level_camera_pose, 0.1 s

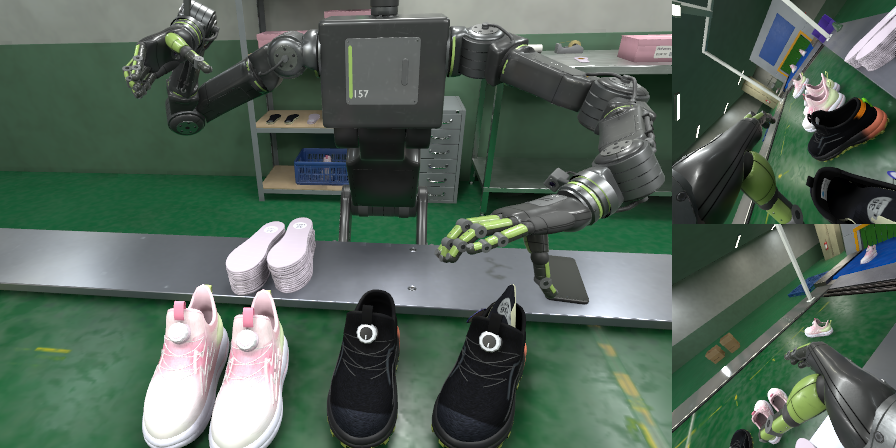R -284 118 796, 46 41 -79, -87 5 -49, 96, tips 15 -12 123, 21 106 124, 4 106 125, -13 107 122, -28 104 102. L 196 345 483, -38 85 -35, 91 42 5, 96, tips 15 36 106, 21 -130 107, 4 -130 108, -13 -131 104, -30 -122 87. Camera 513, -1 46 89, 100 3 0
R429530449546541421413505451096t500500500i500500500m500500500r500500500l500500500 L549586371462585465591542505096t500500500i500500500m500500500r500500500l500500500

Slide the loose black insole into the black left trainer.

L548586370459585466586548518096l499498497
